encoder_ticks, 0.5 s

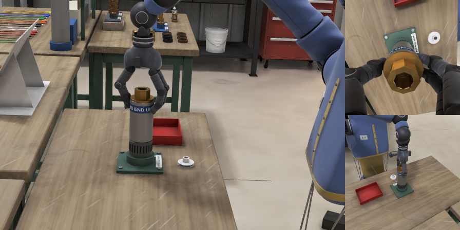R joints 134 5 -118 96 -63 42 10, 711 120 197, 0 0 -100, -98 18 0, 61, tips 0 -42 176, 15 41 178, -15 42 178. Torso joints 452. Camera 491 1727 750, 7 -94 -34, -99 -9 5
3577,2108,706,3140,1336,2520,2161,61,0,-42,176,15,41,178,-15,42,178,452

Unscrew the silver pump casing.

3643,2073,612,3155,1476,2568,1540,46,0,-8,165,15,13,171,-15,14,171,452
